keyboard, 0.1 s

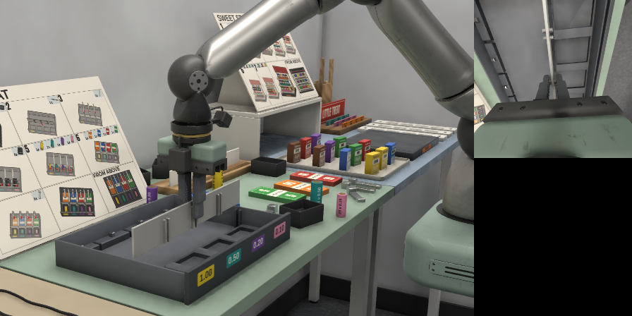R -69 333 1059, 1 100 2, 86 0 -50, 14. Base. Camera 415, 0 22 97, 100 -2 0

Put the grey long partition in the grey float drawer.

> f1 s1 x14
